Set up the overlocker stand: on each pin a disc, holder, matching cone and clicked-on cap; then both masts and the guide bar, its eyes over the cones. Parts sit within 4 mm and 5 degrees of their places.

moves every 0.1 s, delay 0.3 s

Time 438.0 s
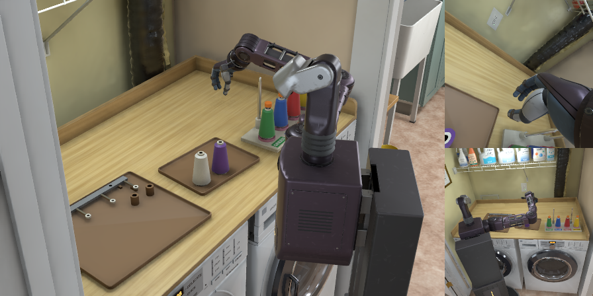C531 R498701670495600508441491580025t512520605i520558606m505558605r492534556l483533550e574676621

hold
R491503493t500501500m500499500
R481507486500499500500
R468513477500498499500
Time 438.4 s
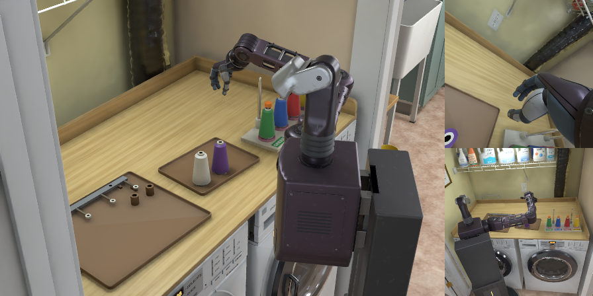C531 R498700670495600508441491580025t512520605i520558606m505558605r492534556l483533550e574676621

R460518473499497499500
R454521469499496499500
R453522468499496500500
R452521467499496500500
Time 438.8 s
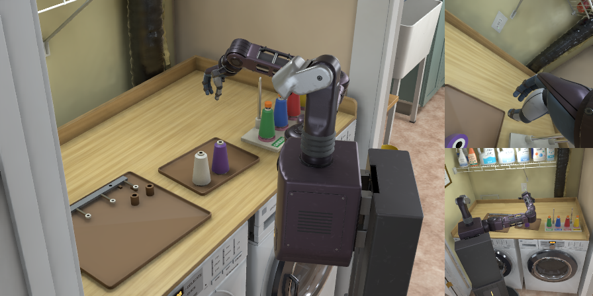C531 R488705663496600507439491579024t512521605i520558606m505557605r492534556l483533550e569676623

R453521467499496500500
R452521466499496500500
R452522467500497500500
R452522467500497500500
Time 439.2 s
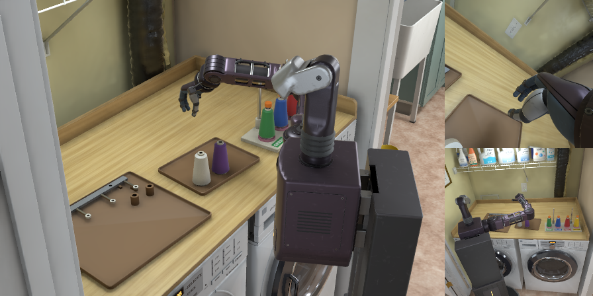C531 R471713651496600506435493576024t512521605i520558606m505557605r492534556l483533550e555677626

R452522467499496499500
R453521466499496499500
R453521466499496499500e453510491
R453521467500496500500e453508488
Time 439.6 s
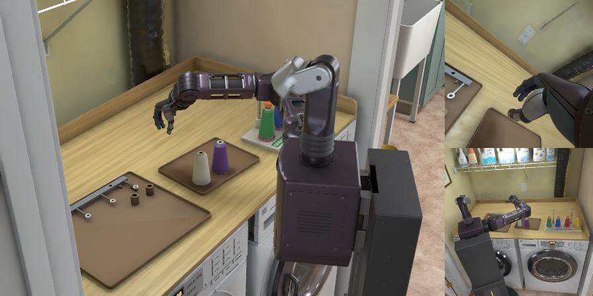C531 R455720641496600505432493573024t512521605i520558606m505557605r492534556l483533550e543680626

R453520468
R453521467500497500500
R453522466499497500500
R453521467499496500500
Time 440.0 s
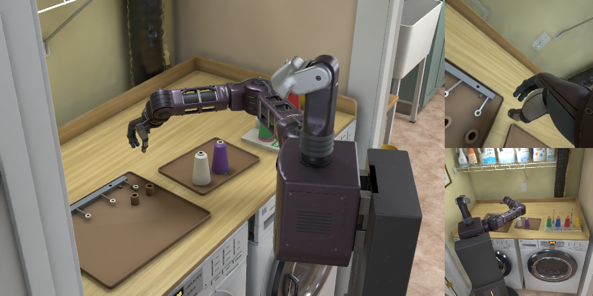C531 R435729627497600504428495569024t512521605i520558606m505557605r492534556l483533550e521685621

R454521467499496500500
R456520468499496500500
R459519470500496500500
R467514476
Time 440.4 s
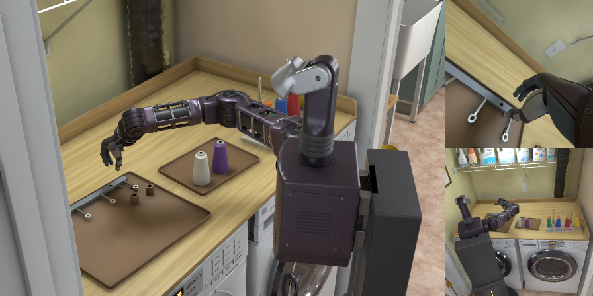C531 R417738615498600502425497566024t512521605i520558606m505557605r492534556l483533550e503690611

R477510483
R489504491
R496501496
hold
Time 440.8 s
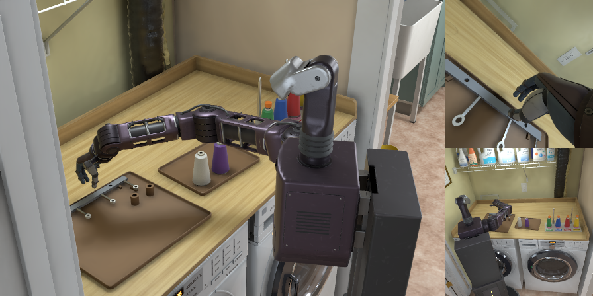C531 R404744606498600502423497563024t512521605i520558606m505557605r492534556l483533550e490693599

hold
hold
hold
hold
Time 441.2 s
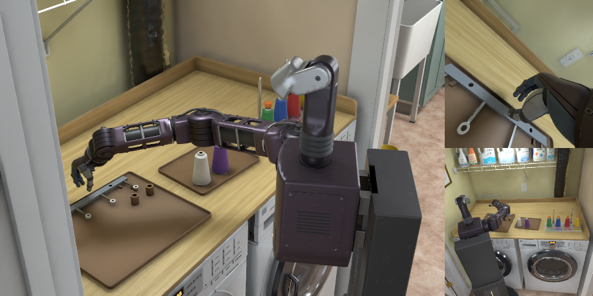C531 R402745605498600502423497563024t512521605i520558606m505557605r492534556l483533550e489694598

R503499499
hold
hold
hold
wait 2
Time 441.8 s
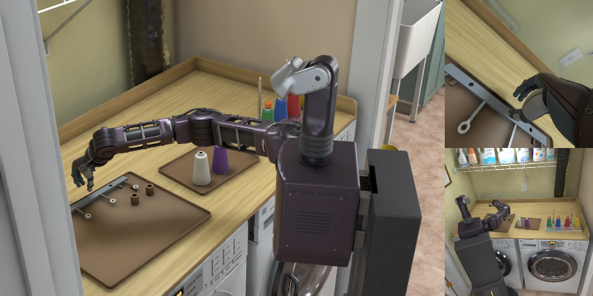C531 R403745605498600502423497563024t512521605i520558606m505557605r492534556l483533550e490694598

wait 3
R501508498499499500500
R500517498
R500525498
R500524498500499500500
R501521498
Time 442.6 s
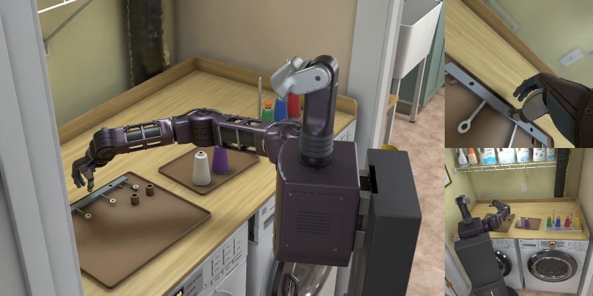C531 R403746605498600501422498563024t512521605i520558606m505557605r492534556l483533550e490694598

R501515499e498504496
R501508499
hold
hold
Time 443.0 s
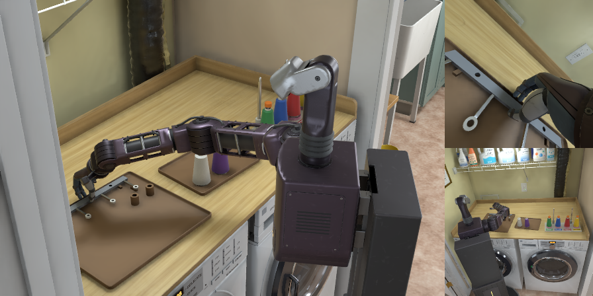C531 R403755605498600501422498562024t512521605i520558606m505557605r492534556l483533550e489699596

R501501499m500501500
hold
Rt500506500i500495500m500496501
Rm500496501
Rt500506500i500494500m500496501
Rt501504499i500499500m500499500
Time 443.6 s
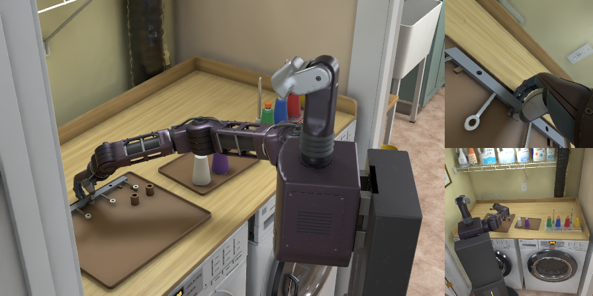C531 R403756605498600501422498562021t512522605i520556605m505556605r492534556l483533550e489699595

Rt501509497i499497499m500497498r500500499l500500499
Rt501514496i499495498m500495497r500500497l500500498
R501497499t501514496i499494498
R501492499l500500498
R501484499m500494498r500500498l500500498
R501476499r500500498
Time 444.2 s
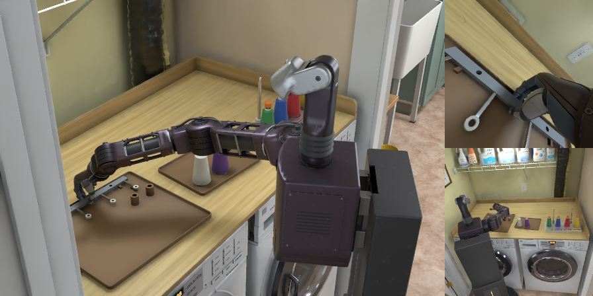C531 R403757605498600501422498562016t512525605i520554606m505554605r492534554l482533548e489699595

R501473499r500500498l501501498
R501475498
R501483499r500500498l500500498
R501490499
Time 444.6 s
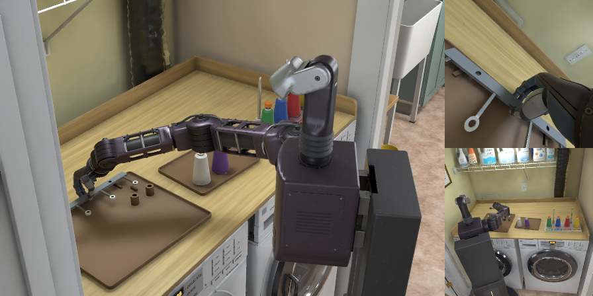C531 R403751605498600501422498562016t512525605i520554606m506554605r492534551l482533546e489696597

hold
Rr499501498l500501499
hold
B500499500
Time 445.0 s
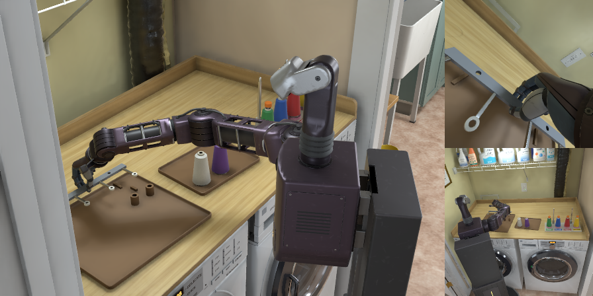C531 R403745605498600501422498562016t512525605i520554606m506554605r492534549l482533544e490694598

B497493500
B492482499
B485469498
R504499503 B481459497
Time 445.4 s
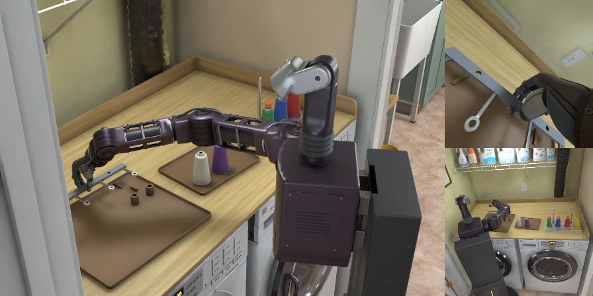C531 R403745605498600501422498562016t512525605i520554606m506554605r491535548l482534543e490694599

B477451496
B476447496
B475447496
B478453497
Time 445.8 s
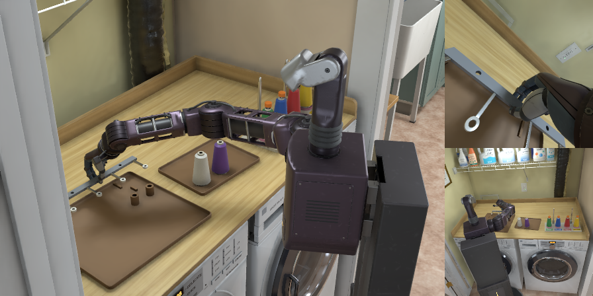C531 R413745621498600501422498563016t512525605i520554606m506554605r491535548l482534543e500694614

B481460497
B486470498
B492483499
hold
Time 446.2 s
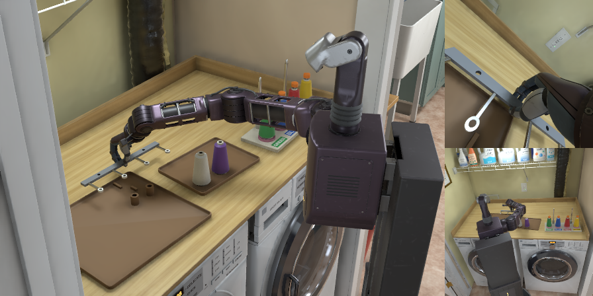C531 R426745642498600501423498564016t512525605i520554606m506554605r491535548l482534543e513694633

hold
hold
hold
hold
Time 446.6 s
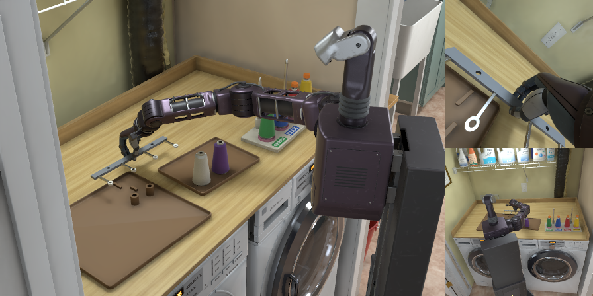C531 R429745645498600501423498564016t512525605i520554606m506554605r491535548l482534543e515694637

hold
hold
Rt502513496r500501499l500501499
hold
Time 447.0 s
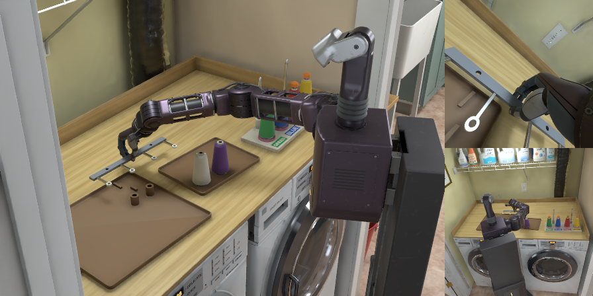C531 R429745646498600501423498564016t512525605i520554606m506554605r491535548l482534543e515694637

hold
hold
R510495505500499500500
R520491512500498500500
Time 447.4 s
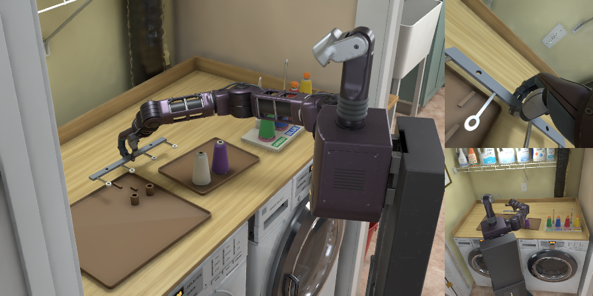C531 R429745645498600501423498564016t513526605i520554606m506554605r491535547l482535542e515694637

R533485522500496500500
R542481529500495500500
R548478533500494500500
R549477534500493500500
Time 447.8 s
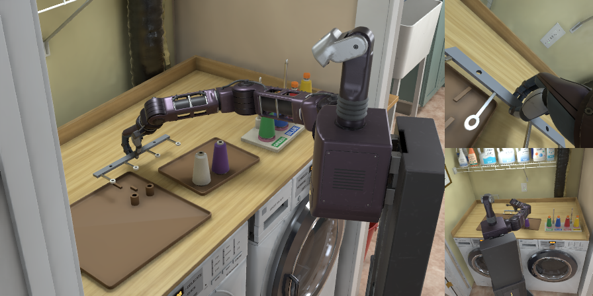C531 R434743649498600501421498562016t513526605i520554606m506554605r491536547l482535542e522693643

R549476534500492500500
R548475535500492500500
R547473536500494500500
R545473536500496500500
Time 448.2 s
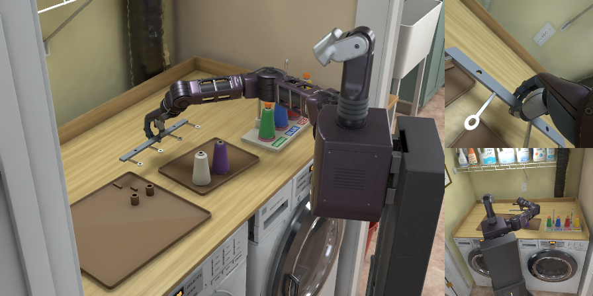C531 R452735662498600501416497555016t513526605i520554606m506554605r491536547l482535542e540688656

R543471537500497500500
R542470537
R541468538
R540467538
